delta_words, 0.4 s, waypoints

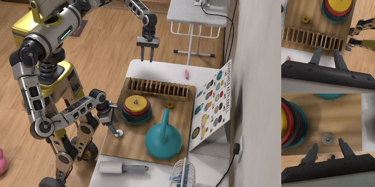R -118 1391 1228, 34 94 -2, -6 0 -100, 62. L 37 1262 1584, -6 93 -37, -98 1 19, 36. Base. Camera 2204, 0 69 72, 100 0 0

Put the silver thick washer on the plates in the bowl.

R right 15 down 42 L away 1 tipaway 0 B500500500
